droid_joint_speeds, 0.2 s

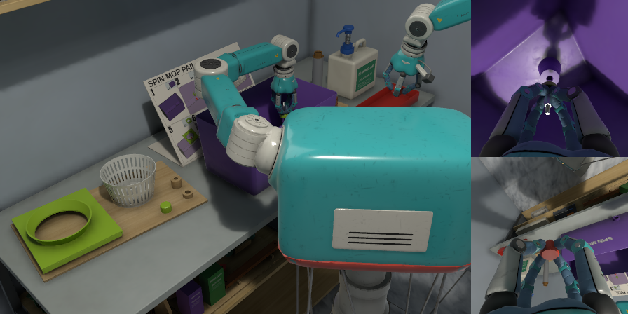R joints 159 48 -129 118 -41 46 173, 381 -95 309, 26 12 -96, 30 93 20, 21, tips 0 -17 122, 18 0 123, 0 17 122, -16 0 122. L joints 87 48 -74 77 -86 89 19, 556 221 143, 1 0 -100, 89 -45 1, 6, tips 0 8 122, 10 0 122, 0 -11 122, -9 0 122. Torso joints 386. Base. Camera -936 163 961, 82 13 -55, 12 -99 -5

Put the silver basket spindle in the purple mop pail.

[0.00, 0.00, 0.00, 0.00, 0.00, 0.00, 0.00, 0.95, 0.000, 0.000, -0.005, 0.000, 0.000, 0.000, 0.000, 0.000, -0.005, 0.000, 0.000, 0.000, -0.10, -0.03, -0.04, 0.03, -0.06, -0.10, 0.03, 1.00, 0.000, 0.000, 0.000, 0.000, 0.000, 0.000, 0.000, 0.000, 0.005, 0.000, 0.000, 0.000, 0.000, 0.000, 0.000, 0.00]
